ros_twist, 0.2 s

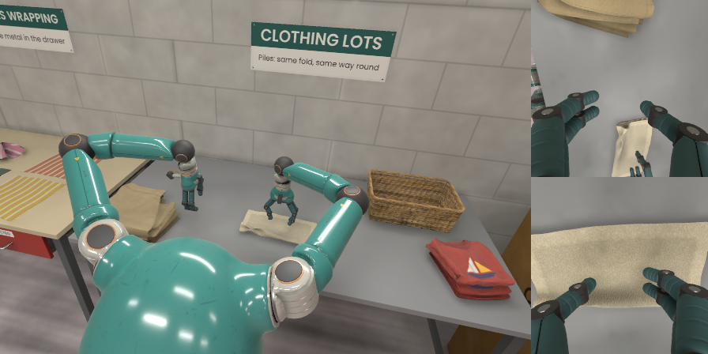R 576 -125 55, 0 -1 -100, -4 -100 1, 62, tips 0 -40 146, 12 39 147, -12 39 147. L 469 174 157, 25 0 -97, 97 0 25, 54, tips 0 36 145, 12 -35 147, -12 -35 147. Base. Camera -377 -259 828, 84 18 -52, 23 -97 4

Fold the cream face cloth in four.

right_twist: {linear: {x: -0.002, y: 0.009, z: -0.083}, angular: {x: 0.00, y: 0.00, z: 0.00}}
right_gripper: {position: 0.062}
right_thumb: {thumb_x: 0.000, thumb_y: 0.000, thumb_z: 0.000}
right_index: {index_x: 0.000, index_y: 0.000, index_z: 0.000}
right_middle: {middle_x: 0.000, middle_y: 0.000, middle_z: 0.000}
left_twist: {linear: {x: 0.000, y: 0.000, z: 0.000}, angular: {x: 0.00, y: 0.00, z: 0.00}}
left_gripper: {position: 0.054}
left_thumb: {thumb_x: 0.000, thumb_y: 0.000, thumb_z: 0.000}
left_index: {index_x: 0.000, index_y: 0.000, index_z: 0.000}
left_middle: {middle_x: 0.000, middle_y: 0.000, middle_z: 0.000}
cmd_vel: {linear: {x: 0.000, y: 0.000}, angular: {z: 0.00}}
